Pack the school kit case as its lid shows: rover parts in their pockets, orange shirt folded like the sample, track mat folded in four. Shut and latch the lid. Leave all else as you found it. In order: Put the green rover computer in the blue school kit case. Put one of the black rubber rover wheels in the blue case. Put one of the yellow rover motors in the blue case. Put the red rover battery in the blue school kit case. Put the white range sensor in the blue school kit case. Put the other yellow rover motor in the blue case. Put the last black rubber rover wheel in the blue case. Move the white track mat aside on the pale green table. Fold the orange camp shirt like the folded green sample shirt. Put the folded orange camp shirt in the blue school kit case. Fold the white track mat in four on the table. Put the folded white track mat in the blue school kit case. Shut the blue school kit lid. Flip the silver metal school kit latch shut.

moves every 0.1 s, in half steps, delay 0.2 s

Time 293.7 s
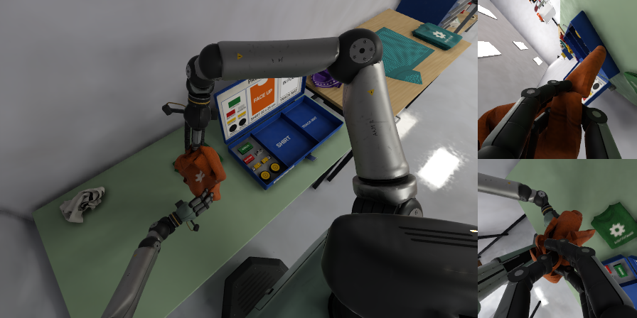C558 R468638353481593469479526594000t500494644i523490641m500511650r477498644e560561352 L476713339577498564456571555000t500508644i523512640m500492649r477509642e427665225

hold
hold
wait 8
R510502497500510500500 L494488488486496495500
R517508498500520503500 L486476479472490491500e477474460
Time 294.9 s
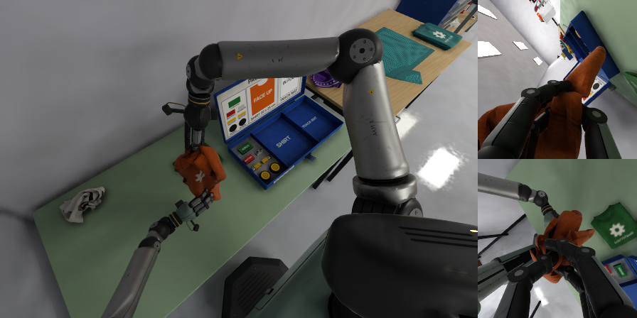C558 R468638353481593469479526594000t500494644i523490641m500511650r477498644e560561352 L476713339577498564456571555000t500508644i523512640m500492649r477509642e427665225

R520510497500522503500 L484472475466488489500e475468453
R522510497500522503500 L484472475466488489500
R520512497500524503500 L483474477467488490500
R518512499500522503500 L483474477467488490500r500501499
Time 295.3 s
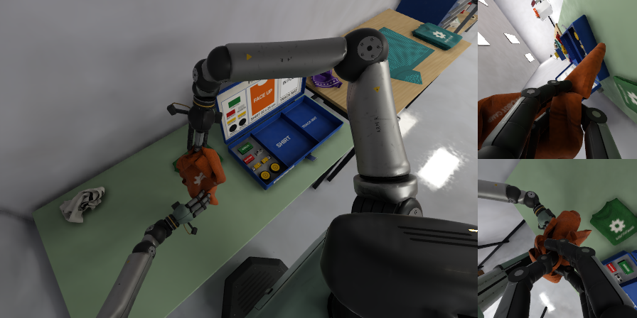C558 R471640353475593472491526596000t500494644i523490641m500511650r477498644e568563356 L472708335572507569458584536000t500506644i523512640m500492649r477511641e422658215

R518512499500522503500 L483472477466488489500
R520510497500522503500 L483472477464488491500
R520510497502524501500 L484472475464488491500
R520510497502524501500 L483472477466488489500t500480488
